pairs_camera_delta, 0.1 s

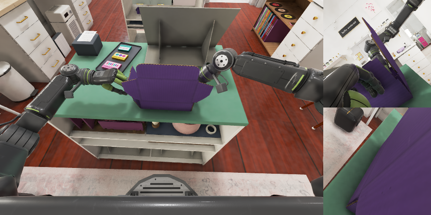R 110 -33 608, 6 57 82, -100 -3 9, 72, tips 15 6 124, 23 98 125, 7 90 124, -10 40 66, -22 39 60. L -146 -70 587, 71 45 54, -70 37 61, 22, tips 15 -29 125, 24 -65 125, 7 -68 125, -10 -40 66, -22 -39 59. Base. Head 0 55. Camera 1228, 0 -57 -82

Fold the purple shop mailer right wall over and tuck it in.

R: position x=+1 y=+4 z=+5 rotation rx=-0.4 ry=+0.8 rz=-0.7 grip=-3 thumb thumb_x=+0 thumb_y=-1 thumb_z=+0 index index_x=+1 index_y=-11 index_z=+0 middle middle_x=-1 middle_y=+5 middle_z=+2 ring ring_x=+0 ring_y=+0 ring_z=+0 little little_x=+0 little_y=+0 little_z=+0 | L: position x=-3 y=-6 z=-5 rotation rx=-0.1 ry=-1.7 rz=+0.6 grip=+30 thumb thumb_x=+0 thumb_y=+15 thumb_z=+0 index index_x=+0 index_y=-15 index_z=+0 middle middle_x=-1 middle_y=-19 middle_z=+0 ring ring_x=+0 ring_y=+0 ring_z=+0 little little_x=+0 little_y=+0 little_z=+0 | base forward=+0 left=+0 turn_left=+0.0
